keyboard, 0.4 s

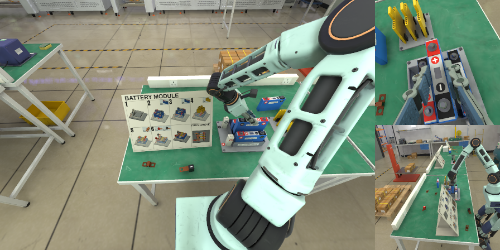R 309 513 445, 72 70 3, 3 1 -100, 26. Base. Camera 1487, 0 78 62, 100 0 0

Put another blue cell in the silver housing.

> f32 w1 x10
